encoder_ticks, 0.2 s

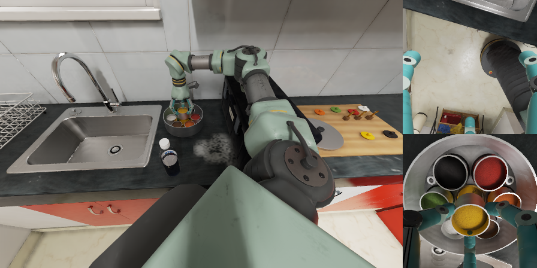R joints 101 56 -108 82 -114 99 40, 533 -418 96, 0 0 -100, -71 71 0, 48, tips 0 -31 146, 28 16 146, -29 16 146. L joints 136 22 -113 62 -102 136 -104, 522 191 435, 0 0 -100, 0 -100 0, 142, tips 0 82 147, 71 -41 147, -71 -41 147. Torso joints 350. Base. Head -48 48. Camera 79 -60 543, 45 -50 -75, -74 -67 0
3194,2688,825,2985,756,3172,2500,48,0,-31,146,28,16,146,-29,16,146,3593,2300,757,2751,885,3591,861,142,0,82,147,71,-41,147,-71,-41,147,350,0,0,2048,1503,2594

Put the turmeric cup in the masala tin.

3143,2687,835,2985,755,3121,2526,33,0,-15,141,8,3,137,-8,5,138,3593,2301,757,2751,885,3591,862,142,0,82,147,71,-41,147,-71,-41,147,350,0,0,2048,1503,2594
